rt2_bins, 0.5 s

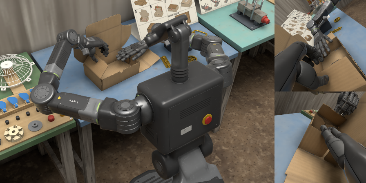R 543 -123 8, -15 48 -86, -2 87 49, 29, tips 54 104 74, 27 143 97, 4 154 102, -18 145 98, -40 124 84. L 538 69 141, 2 -26 -97, -9 96 -26, 36, tips 15 -21 124, 21 -72 125, 4 -73 125, -12 -72 122, -28 -75 110. Base. Camera -655 684 1211, 59 -41 -69, -55 -84 3

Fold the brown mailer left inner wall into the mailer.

0 128 128 128 128 128 128 178 128 128 128 128 128 128 128 128 128 128 128 128 128 130 126 130 104 98 146 130 128 164 128 128 128 128 128 128 128 128 128 128 128 128 128 128 128 128 128 128
